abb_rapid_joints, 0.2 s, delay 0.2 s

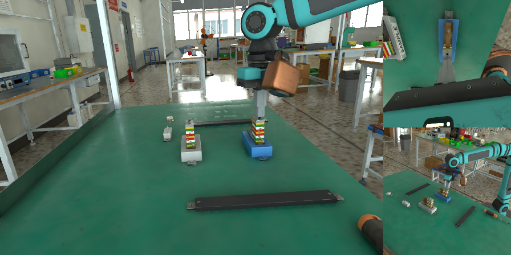R joints 25 6 98 0 75 -141, 659 -275 117, 0 0 -100, -89 -45 -1, 0. Base. Camera 714 396 314, 18 -93 -33, -98 -17 -6
MoveAbsJ [24.8,6.5,97.9,0.3,75.3,-141.3], vmax, fine, tool0;
g_MoveTo 0.0;
Set_base [0.0,0.0,0.0];

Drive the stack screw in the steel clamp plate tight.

MoveAbsJ [24.7,6.6,98.3,0.1,74.8,-149.2], vmax, fine, tool0;
